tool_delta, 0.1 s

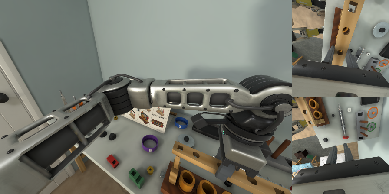R 440 126 163, 1 100 0, 51 0 86, 21. L 198 279 151, -1 100 0, 51 0 86, 35. Base. Camera 477, 0 44 90, 100 0 0

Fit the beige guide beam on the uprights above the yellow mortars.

R500500500 L500501514500500500465 B500500500
